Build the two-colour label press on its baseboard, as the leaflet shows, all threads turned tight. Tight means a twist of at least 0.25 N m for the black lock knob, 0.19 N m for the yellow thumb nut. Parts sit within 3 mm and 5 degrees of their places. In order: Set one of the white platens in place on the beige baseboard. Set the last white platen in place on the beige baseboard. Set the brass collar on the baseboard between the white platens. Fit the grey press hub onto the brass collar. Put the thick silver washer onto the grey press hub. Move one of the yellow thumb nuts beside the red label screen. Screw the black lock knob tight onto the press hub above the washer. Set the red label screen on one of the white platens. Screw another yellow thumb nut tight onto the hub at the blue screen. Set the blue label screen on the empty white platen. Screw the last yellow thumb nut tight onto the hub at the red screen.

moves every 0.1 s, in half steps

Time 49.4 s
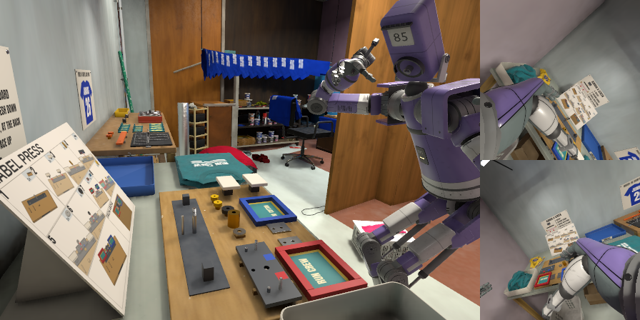C517 R598495490505549413400495491096t515488623i521606624m504606625r487607622e596523586 L614508378416513553551482584096t515512623i521394624m504394625r487393622e681569395

hold
hold
R502496500497498497500
R506492499492494490500
R507486496486490483500
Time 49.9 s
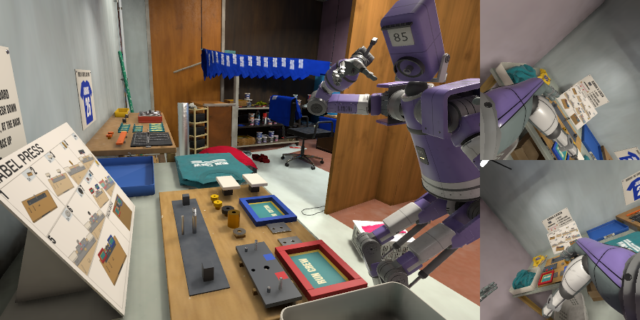C517 R599494490510545411401500489096t515488623i521606624m504606625r487607622e596524586 L614508378416513553551482584096t515512623i521394624m504394625r487393622e681569395

R510478498481488478500
R514470499473482469500
R517462502467478462500
R520454506461472453500
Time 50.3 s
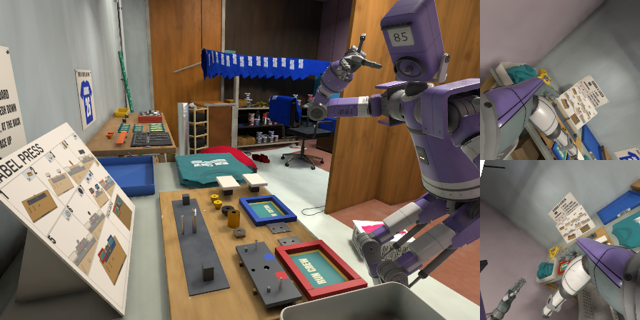C517 R603486490531520407406520473096t515488623i521606624m504606625r487607622e596531584 L614508378416513553551482584096t515512623i521394624m504394625r487393622e681569395

R521450504458466446500e506546489
R522452499459464441500e507540494
R519454494460464439500e508532498
R514458491464464436500e508526498
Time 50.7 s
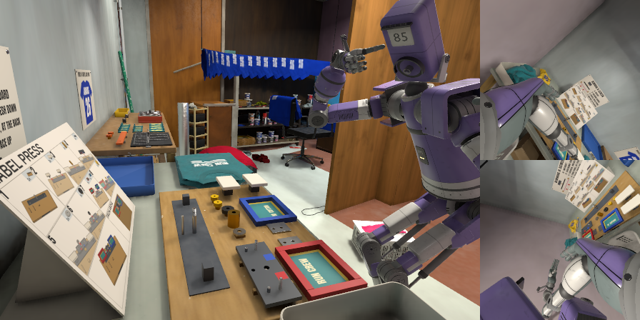C517 R609474490553475419432543441096t515488623i521606624m504606625r487607622e597539583 L614508378416513553551482584096t515512623i521394624m504394625r487393622e681569395

R506460489465466432500e509522502
R494460491466468428500e507520505
R477460497464468418500e510518506
R458460505464468410500e510518508
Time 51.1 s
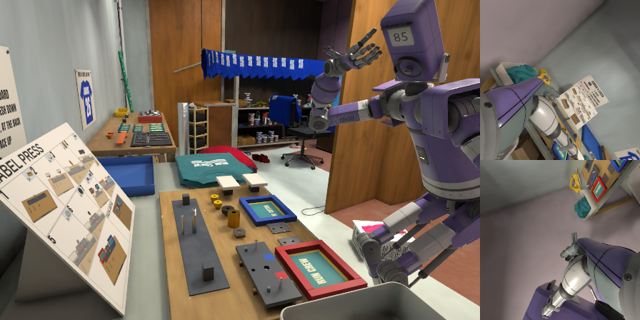C517 R605463490542428445478551417096t515488623i521606624m504606625r487607622e599543583 L614508378416513553551482584096t515512623i521394624m504394625r487393622e681569395

R441464513464468399500e510516508
R429470520465470395500e510512510
R415478524464470389500e511506514
R406492531463468385500
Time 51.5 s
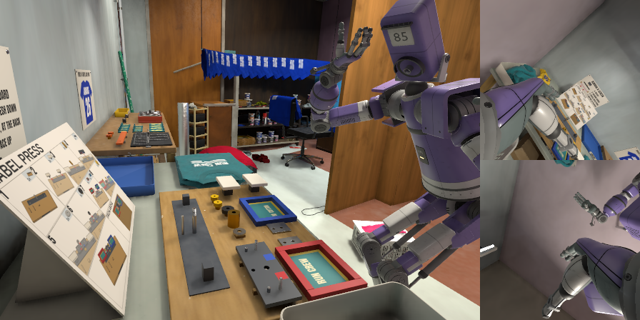C517 R587457495482406471531523408096t515488623i521606624m504606625r487607622e601545585 L614508378416513553551482584096t515512623i521394624m504394625r487393622e681569395

R401510534460466384500
R395530535456468383500
R394554531454470383500e510502516
R396578529453476385500e511498520
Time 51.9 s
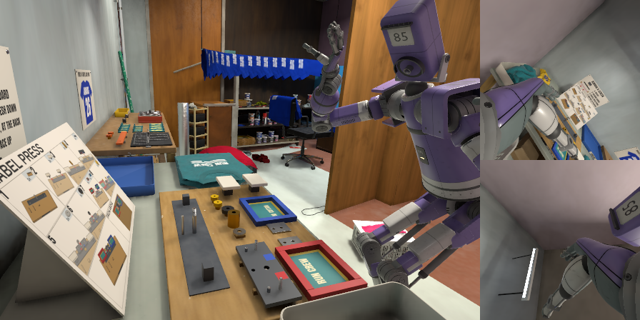C517 R565464502424437483546466418096t515488623i521606624m504606625r487607622e603546589 L614509378416513553551482584096t515512623i521394624m504394625r487393622e681569395

R402598531451482386500e511496520
R415616533450490390500e512498518
R431624533451500396500e510496516
R449630538452508402500e510494516
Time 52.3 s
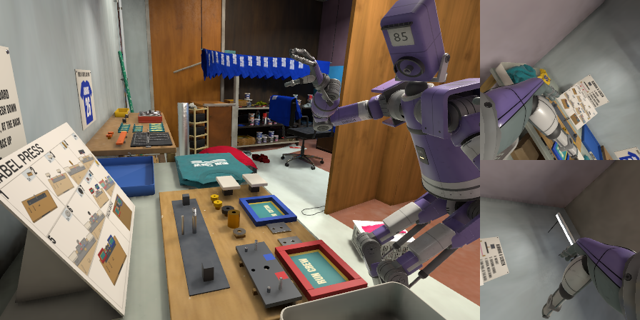C517 R546491508401506486502417444096t515488623i521606624m504606625r487607622e606546593 L614508378416513553551482584096t515512623i521394624m504394625r487393622e681569395

R464632541454516410500e508494517
R479628543456522418500e507494513
R494624546461528425500e506494511
R506616548467532431500e506494511
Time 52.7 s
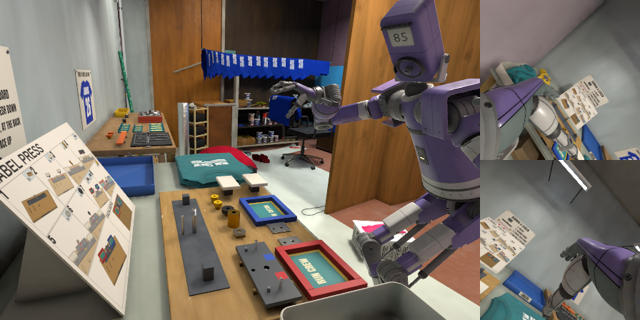C517 R541521518421560488444421477096t515488623i521606624m504606625r487607622e608545596 L614508378416513553551482584096t515512623i521394624m504394625r487393622e681569395

R515606550472536438500e506494509
R521594549476538446500e504492507
R527584547482538453500e504496507
R530570543488534462500e503498505
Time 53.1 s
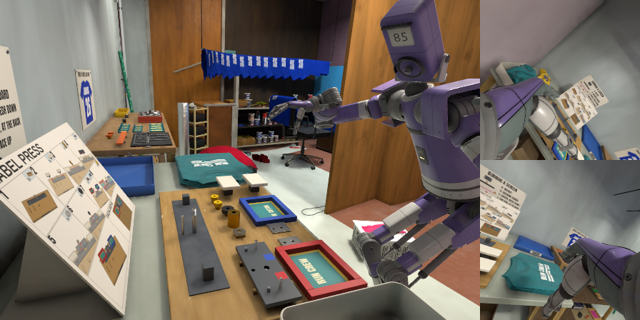C517 R546542528447585492415448508096t515488623i521606624m504606625r487607622e609544598 L614509378416513553551482584096t515512623i521394624m504394625r487393622e681569395

R531558538491532467500e503498505
R528546533493528475500e503496503
R522536528496522480500e503496503
R517526523499516484500e501498504
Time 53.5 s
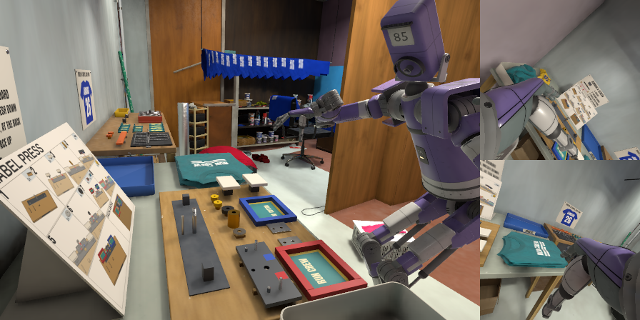C517 R554554536465593496410468530096t515488623i521606624m504606625r487607622e610544600 L614508378416513553551482584096t515512623i521394624m504394625r487393622e681569395

R514516515499512488500e498496502
R508508507
R502502502500502498500
hold
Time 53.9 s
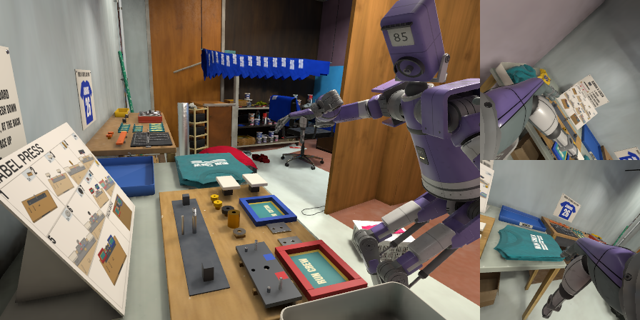C517 R555556538468595496411471534096t515488623i521606624m504606625r487607622e610543600 L614508378416513553551482584096t515512623i521394624m504394625r487393622e681569395

R498500500
hold
B501500502
B507499509
B517497522
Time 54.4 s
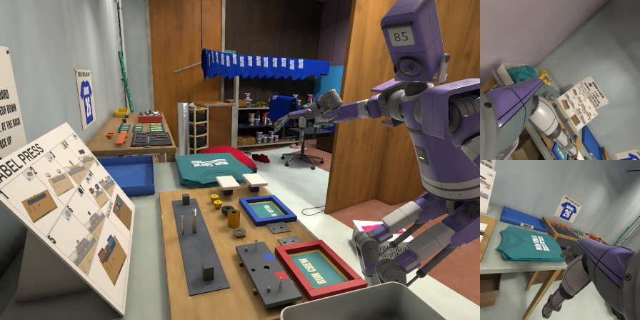C517 R553555536468595496410471533096t515488623i521606624m504606625r487607622e608543599 L615508376416513552550482585096t515512623i521394624m504394625r487393622e681569395

B529495537
B539493550
B547492560
B553492569
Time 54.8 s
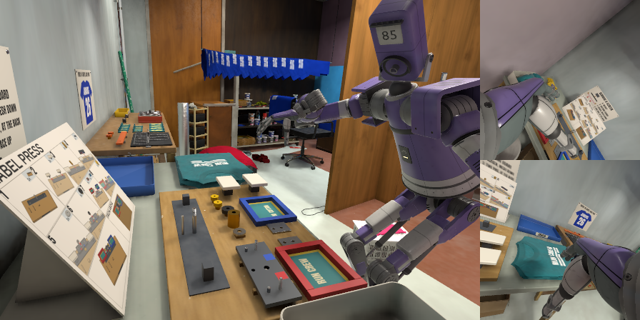C517 R535556521469595492407471521096t515488623i521606624m504606625r487607622e581543590 L617508371410513541538482591096t515512623i521394624m504394625r487393622e680569397

B558492575
R498502498 B559492575
B559492575
B555493571
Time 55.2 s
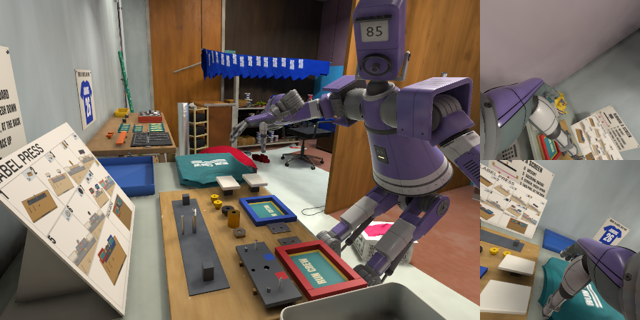C517 R507556485472595485404472497096t515488623i521606624m504606625r487607622e539543566 L623508360402513517515482597096t515512623i521394624m504394625r487393622e678569401

B549493563
B542494555
B534495546
B524496532
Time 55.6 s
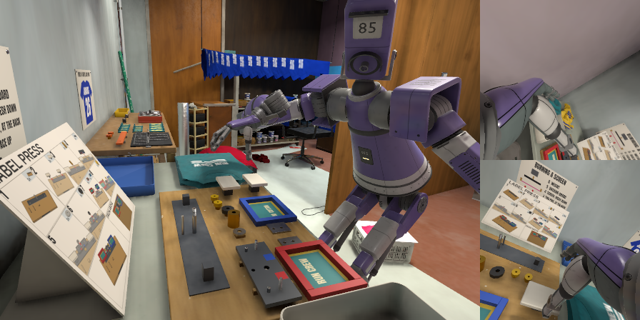C517 R494556459475595481406472482096t515488623i521606624m504606625r487607622e511543543 L629509353401513502500482598096t515512623i521394624m504394625r487393622e677569403

B513497517
hold
hold
hold
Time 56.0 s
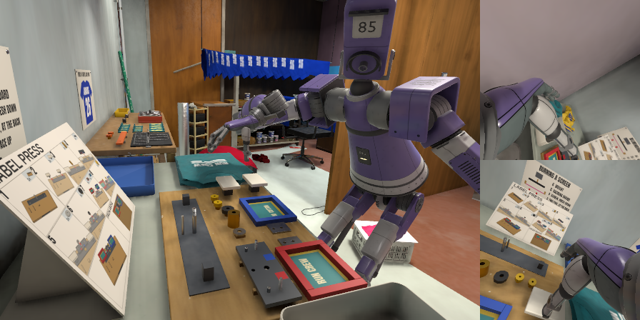C517 R494556456475595480406471481096t515488623i521606624m504606625r487607622e507543538 L630508353401513500498482598096t515512623i521394624m504394625r487393622e677569403

hold
hold
hold
hold
R503514514505496495500t500505501i500495501m500494500r500494500 L479506507490508492500t500495501i500505501m500506500r500506500
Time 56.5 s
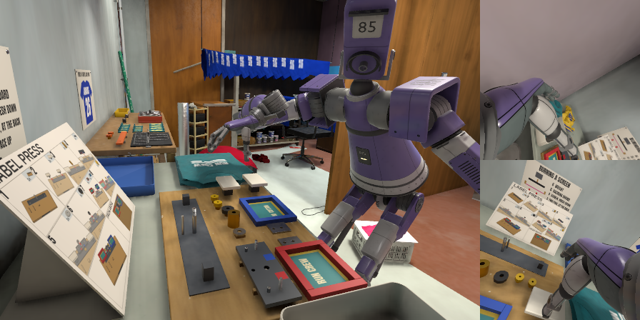C517 R494556456475595480406471481096t515488623i521606624m504606625r487607622e507543538 L630508353401513500498482598096t515512623i521394624m504394625r487393622e677569403

R506530527512492489500t500511501i500489501m500489500r500489500 L456512514480516484500t500489501i500511501m500511500r500511500
R507544540515488486500t500511501i500488501m500488500r500488500 L435516520470522476500t500489501i500512501m500512500r500512500
R507550541517488486500t500506500i500495500m500495500r500495500 L422518525463526471500t500494500i500505500m500505500r500505500
R504548528512492489500t500505500i500496500m500495500r500495500 L414520529461530470500t500495500i500504500m500505500r500505500
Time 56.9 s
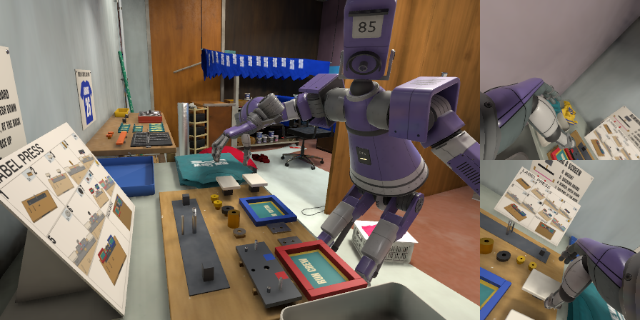C517 R495564464485598489406482472080t515499624i521594626m504595625r488595622e509544547 L617512357405530511512502599080t515501624i521406626m504405625r488405622e675569402

R502536510t500504500i500498500m500499500 L414522529461530470500t500494501m500502500
R500520502t500511501i500494501m500496500 L412522527460530468500t500498500i500501500r500502500
Rt500503500i500499500m500499500 L410522530458530468500t500494500i500502500m500501500r500501500
Rt500499500m500498500 L411522532458530468500t500488500i500506501m500504500
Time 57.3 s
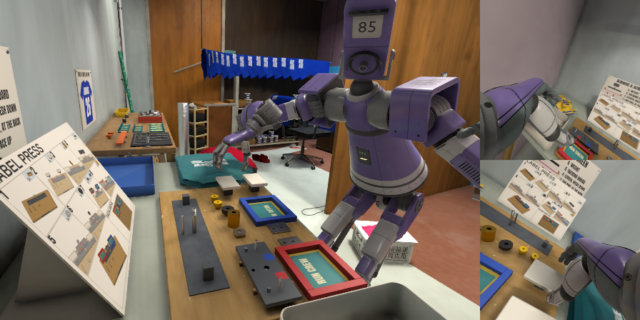C517 R496569465487599490406485470070t515506625i521590626m504592625r488592622e511545549 L601517363417552518533522592074t515497625i521408626m504407625r488407622e675565397

L413522531460530468500t500498500i500502500m500502500
L409524534460530468500t500505500i500499500
R500500500 L408526538461530470500m500499500
Rt500499500 L407526545465526473500
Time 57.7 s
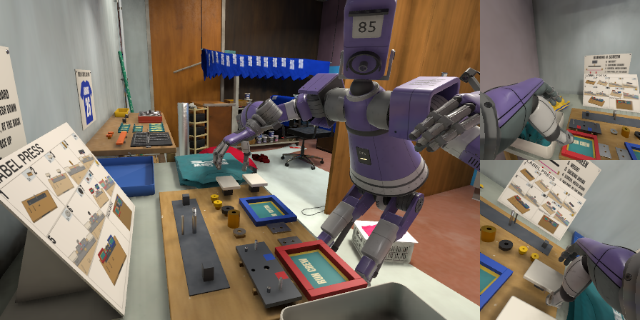C517 R496569465487599490406485470073t515503625i521591626m504591625r488592622e511545549 L583523370436575515559536573070t515494625i521410626m504410625r488408622e675552388

L409526550468524476500
L410528556471522480500
L415530559476518483500
L419530562481514486500
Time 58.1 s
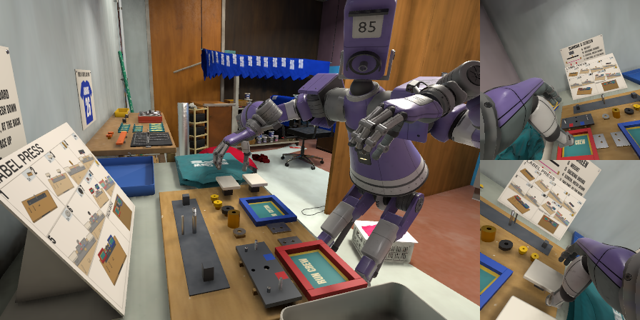C517 R496569465487599490406485470074t515502625i521591626m504591625r488592622e511545549 L564530380452588506576538552073t515497625i521409626m504409625r488408622e672527377

L422530564485510489500
L425530568488508490500e410330489
L423532572488510490500e381356497
L423530572490510492500
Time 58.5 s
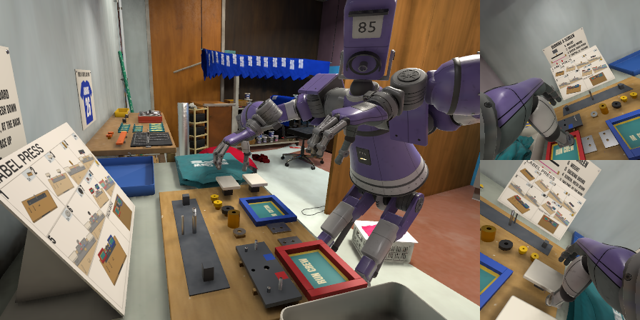C517 R496569465487599490406485470074t515502625i521591626m504591625r488592622e511546549 L547538395462593498584535541073t515497625i521409626m504409625r488408622e654492374

L422530572490510492500
L427530567490508494500
L430528566490508494500
L446522553491508496500e400486520
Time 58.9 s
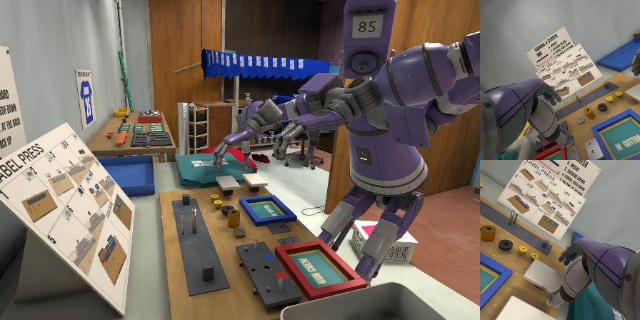C517 R496569465487599491406485470074t515502625i521591626m504591625r488592622e511545549 L533543408467594494588533533073t515497625i521409626m504409625r488408622e625478378

L463514535493506497500e434508508
L481506516498502498500e469514499
L493502506e489508498
Le500502500
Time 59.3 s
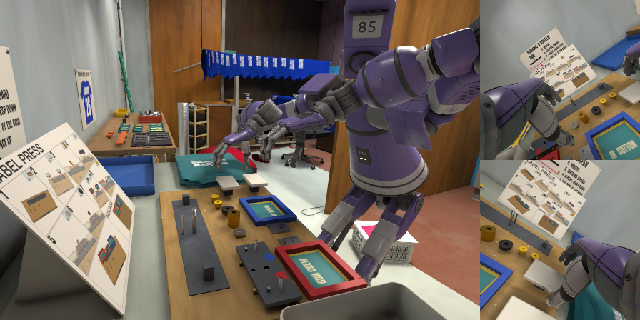C517 R496569465487599490406485470074t515502625i521591626m504591625r488592622e511546549 L526546414470595491590532529073t515497625i521409626m504409625r488408622e616479379

hold
hold
R493514487506500490500
R486528474513500483500
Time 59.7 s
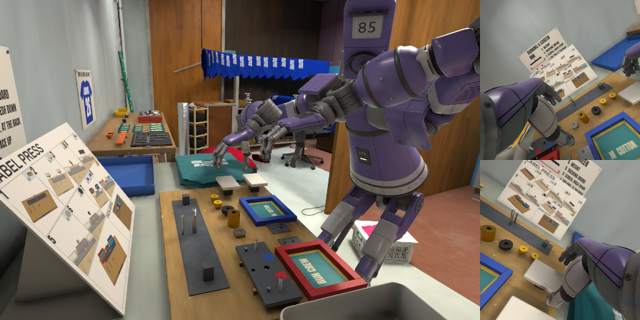C517 R495570465489599492406487470074t515502625i521591626m504591625r488592622e510546548 L527546415469595491590532529073t515497625i521409626m504409625r488408622e616479379

R483536471514500481500e491504459
R487538476511500485500t500502500i500498500m500497500r500497500e495504468
R493538487506500490500t500504500i500496500m500495500r500495500
R499532496t500504500i500496500m500495500r500495500
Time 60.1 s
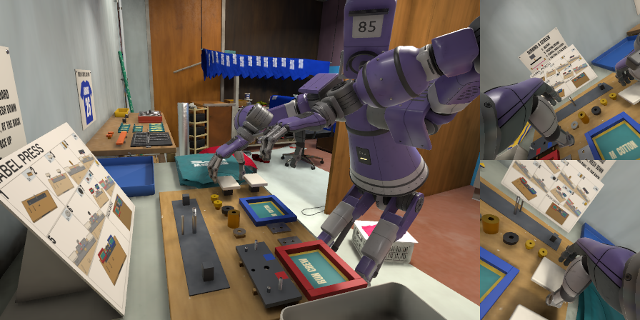C517 R493577460500600500405500469072t515503625i521590626m504590625r488590622e509547541 L526546414469595491590532529073t515497625i521409626m504409625r488408622e616479379

R500518500t500504500i500496500m500495500r500495500
R500506500t500504500i500496500m500495500r500495500
Rt500504500i500496500m500495500r500495500
R500500500t500504500i500495500m500495500r500495500
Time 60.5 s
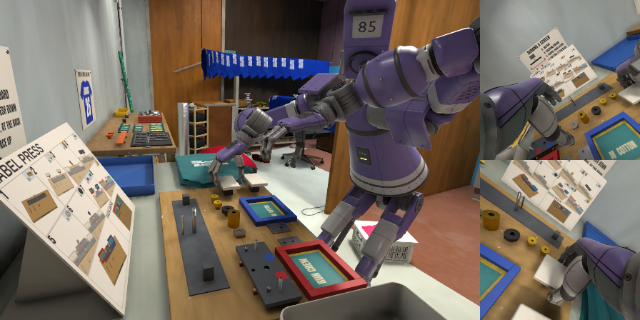C517 R493580460501600500405501469060t515509625i521584626m504583625r488583622e510549541 L526546414469595491590532529073t515497625i521409626m504409625r488408622e616479379

Rt500504500i500495500m500495500r500495500
Rt500504500i500495500m500498500r500495500
Rt500499500i500495500m500501500r500495500
Rt500503500i500498500m500499500r500499500
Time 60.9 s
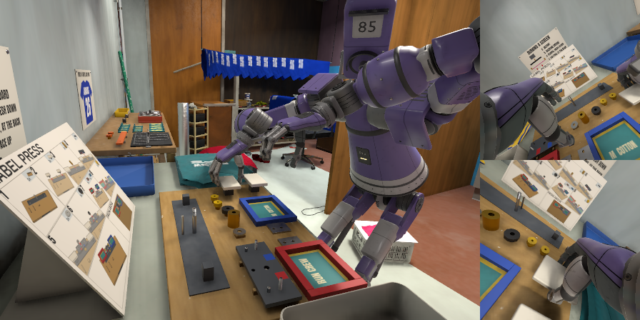C517 R493580460501600500405501469056t515509625i521580626m504580626r488579622e510549541 L526546414469595491590532529073t515497625i521409626m504409625r488408622e616479379

Rt500513499i500495499m500496499r500499500
Rt501523498i500491499m500493499r500498500
Rt501524497i500489499
Rt501523496i500487498m500492498r500496499
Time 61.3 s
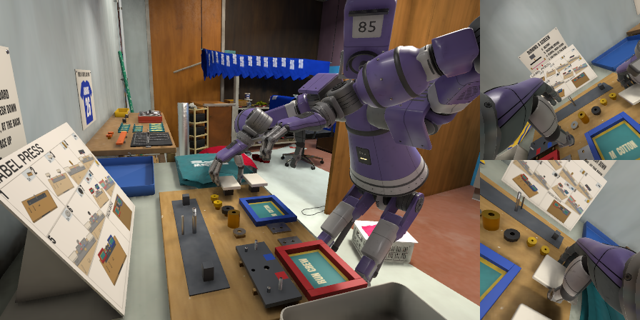C517 R493580460501600500405501469053t516512625i521580626m504580625r487579622e510549541 L526546414469595491590532529073t515497625i521409626m504409625r488408622e616479379

Rm500491498
Rt500522496
R498496498
R492478493
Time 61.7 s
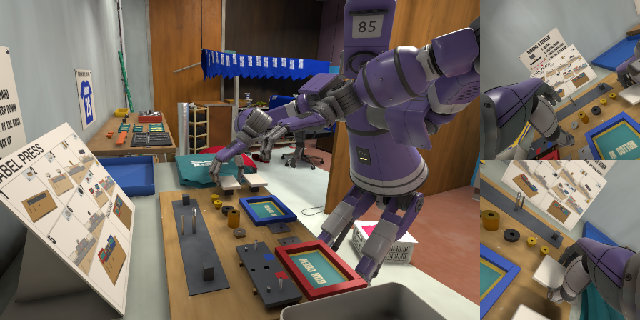C517 R493580460501600500405501469053t516511624i521579625m504579625r487578621e510549541 L526546414469595491590532529073t515497625i521409626m504409625r488408622e616479379

R480460484
R453460463500498502500
R428470444
R414474433500498502500e484476436
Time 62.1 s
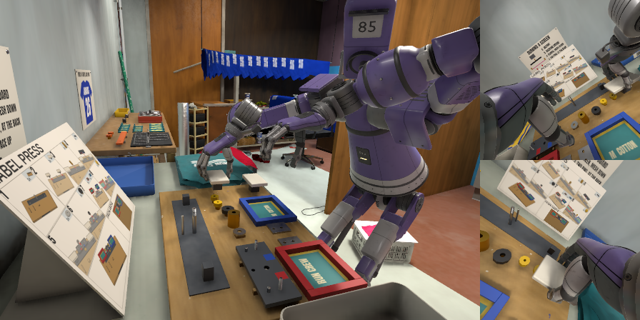C517 R482572451500600501405500468053t516511624i521579625m504578625r487578621e507545534 L526546414469595491590532529073t515497625i521409626m504409625r488408622e616479379

R411476431500498502500e487472431
R414476435500496502500t499524497m500493499e491472430
R424482441
R446500457
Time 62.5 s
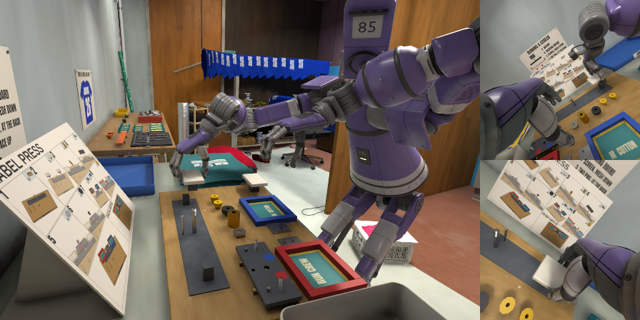C517 R465568438500600501406501467053t515511625i521579625m504579625r487578621e505540519 L526546414469595491590532529073t515497625i521409626m504409625r488408622e616479379

R470516476
R488516492
hold
hold
R500500500
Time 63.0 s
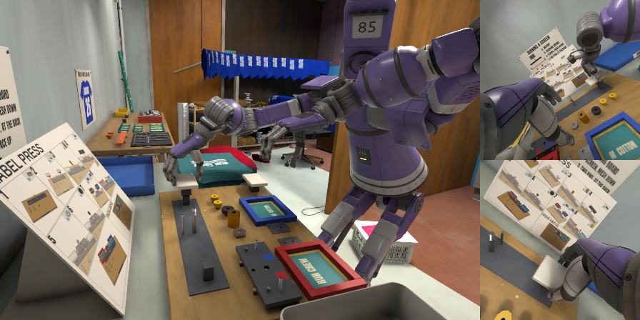C517 R462571436499600501406500467053t515511625i521579625m504579625r487578621e506540515 L526546414469595491590532529073t515497625i521409626m504409625r488408622e616479379

hold
R498504500498500500500
R498508498
R500510498498500498500
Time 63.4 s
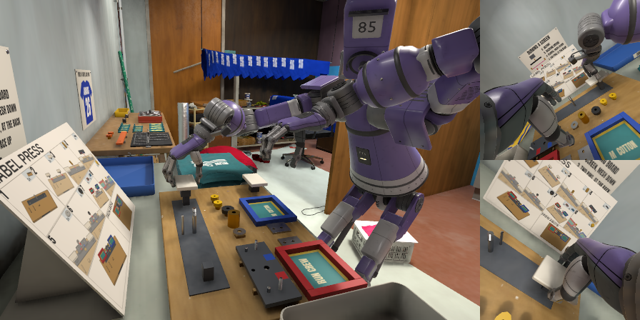C517 R462572436499600500406499467053t515511625i521579625m504579625r487578621e506541516 L526546414469595491590532529073t515497625i521409626m504409625r488408622e616479379

R500510500
R500510500
R500510500
R500506500
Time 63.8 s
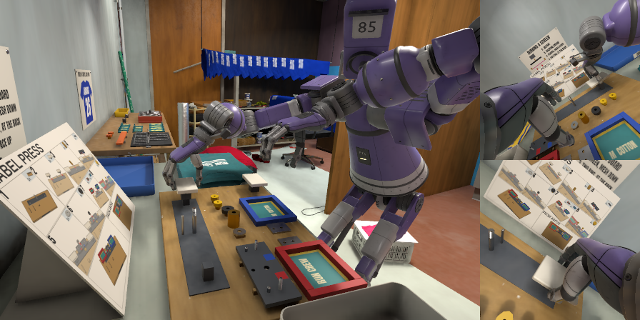C517 R462574436500600499406500467053t515511625i521579625m504579625r487578621e506542516 L526546414469595491590532529073t515497625i521409626m504409625r488408622e616479379

hold
hold
hold
R500516498
R500530498
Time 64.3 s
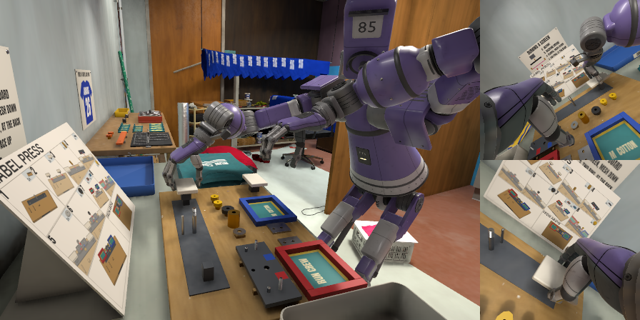C517 R462575436500600499406500467053t515511625i521579625m504579625r487578621e506543516 L527546414469595491590532529073t515497625i521409626m504409625r488408622e616479379

R500530500
R500518500t499518498i500491499m501495499r501498500
Rt500506500i500497500m500498500r500499500
Rt500499500i500501500m500501500r500501500
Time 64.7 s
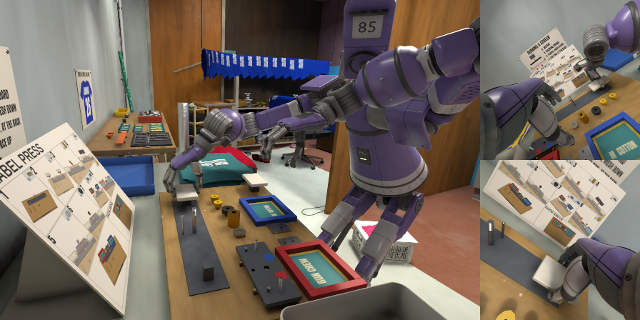C517 R462580436500600499406500467053t515510625i521579625m504579625r488579622e507545516 L526546415469595491590532529073t515497625i521409626m504409625r488408622e616479379

Rt500499500i500501500m500501500r500501500
Rt500499500i500502500m500502500r500502500
Rt500498500i500502500m500503500r500503500
Rt500495500i500507500m500507500r500507500
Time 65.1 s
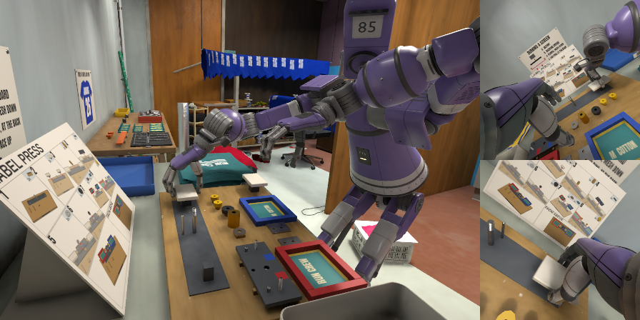C517 R462580436500600499406500467058t515508625i521581625m504581626r487581622e507545516 L526546414469595491590532529073t515497625i521409626m504409625r488408622e616479379

Rt500493500i500509500m500509500r500510500
R500496500t500496500
R500476500
R500452500
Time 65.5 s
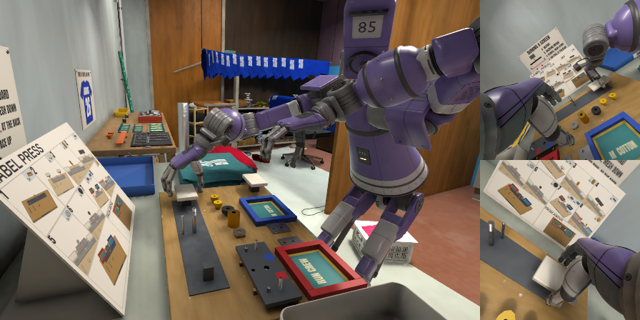C517 R462578436500600499406500467072t515503625i521590625m504590626r487590622e507544516 L526546414469595491590532529073t515497625i521409626m504409625r488408622e616479379

R500440502499492504500e490470508
R501442504498482509500
R502462508497476513500
R502480510497470515500
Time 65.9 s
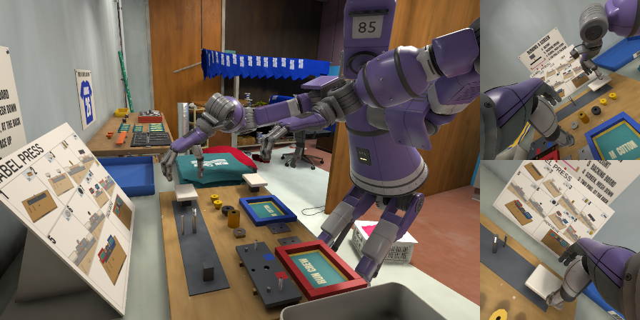C517 R462567437494600497410494457072t515503625i521590625m504590626r487590622e505539520 L526546414469595491590532529073t515497625i521409626m504409625r488408622e616479379

R502494510498468517500
R502496508495468515500
R504498509495468515500
R504496509495468515500
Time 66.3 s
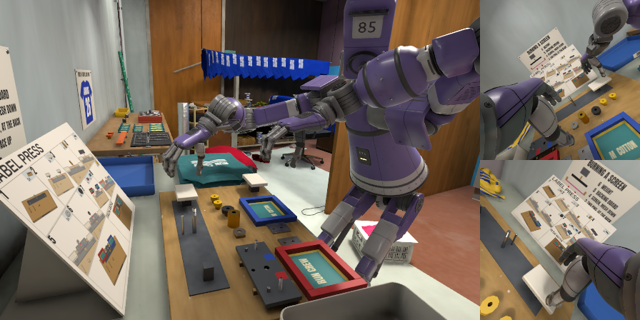C517 R462566438483598492424482437072t515503625i521590625m504590626r487590622e505541529 L526546414469595491590532529073t515497625i521409626m504409625r488408622e616479379

R502496510497468515500
R502494510498468517500
R502496510496468517500
R502496510495470515500
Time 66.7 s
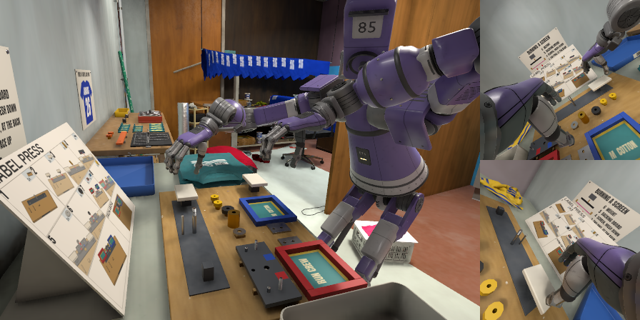C517 R463564440474595485444472422072t515503625i521590625m504590626r487590622e506542538 L526546414469595491590532529073t515497625i521409626m504409625r488408622e616479379

R500496508497474513500
R501498506498478511500e504490526
R501500504499486504500
hold
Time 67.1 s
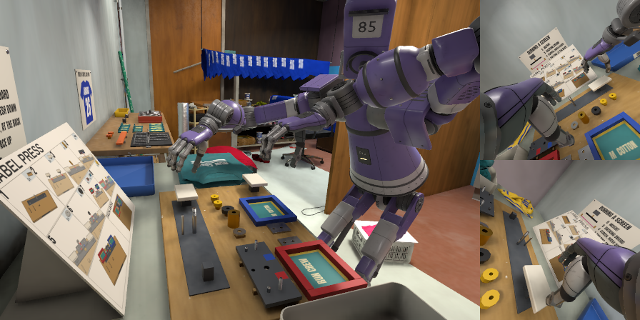C517 R463564441469593479459467415072t515503625i521590625m504590626r487590622e507540543 L526546414469595491590532529073t515497625i521409626m504409625r488408622e616479379

R500502500500500500500
hold
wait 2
Rt500499500i500503500m500501500r500499500
Rt500494500i501508500m501505500r500484497
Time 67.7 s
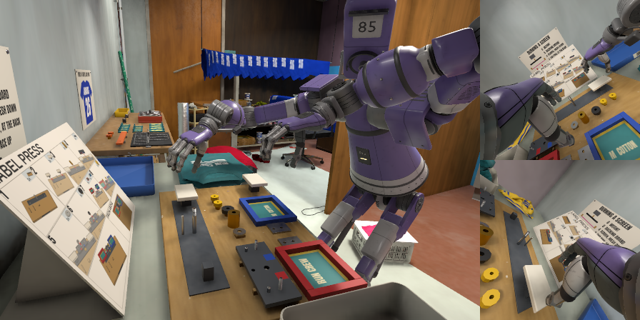C517 R463564441469593479459467415072t515503625i521590625m504590626r487590622e507540543 L526546414469595491590532529073t515497625i521409626m504409625r488408622e616479379

Rt500489499i502513499m502511500r501462482
Rt500487499i502512499m502514500r502453459
Rm502512499r502467449
Ri501503500r502487463
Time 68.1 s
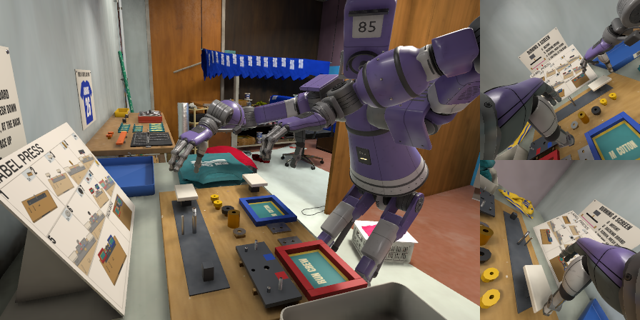C517 R463564441469593479459467415096t515489623i523605624m506604626r489541583e507540543 L526546414469595491590532529073t515497625i521409626m504409625r488408622e616479379

Rm500502500
hold
hold
L502498498
Ri500502499 L502494491502496502500
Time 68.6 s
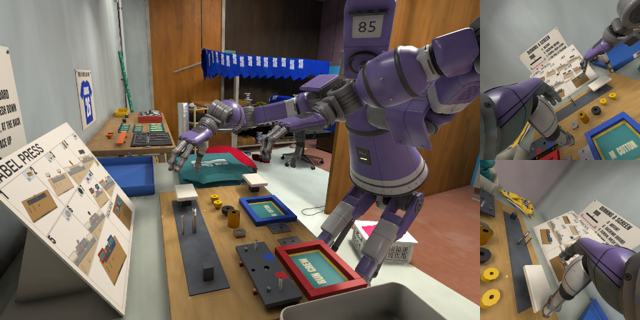C517 R463564441470593479459467415096t515488623i524604625m506606625r490540567e507540543 L527546414469595491590532529073t515497625i521409626m504409625r488408622e616479379

L507490484505492503500
L509482476508488507500e528494498
L513476466512484508500e541490499
L516470460514482509500e549492498
